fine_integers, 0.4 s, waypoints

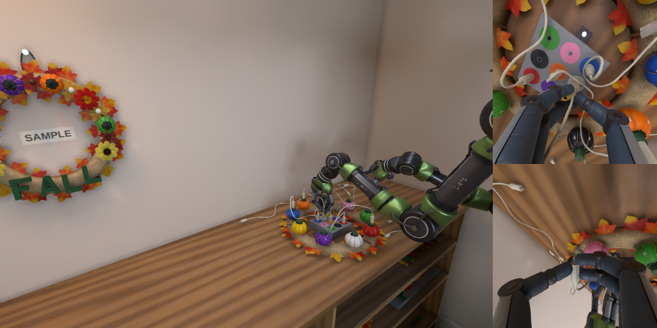R 576 35 132, 50 32 -81, -85 38 -37, 5, tips 0 -12 128, 12 9 130, -12 11 130. L 594 261 79, -6 -12 -99, 86 50 -11, 0, tips 0 6 145, 12 -9 147, -12 -2 146. Base. Camera -89 1071 630, 81 -50 -31, -53 -85 -3
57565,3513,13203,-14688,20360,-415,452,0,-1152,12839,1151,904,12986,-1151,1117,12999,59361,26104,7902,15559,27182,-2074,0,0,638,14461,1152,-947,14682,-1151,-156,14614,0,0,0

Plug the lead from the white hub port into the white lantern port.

57496,3512,13236,-14693,20356,-425,0,0,-334,12416,1151,312,12684,-1151,136,12408,59348,26071,8179,15548,27146,-2060,35,0,114,14162,1152,-170,14371,-1152,61,14395,22,-6,-3
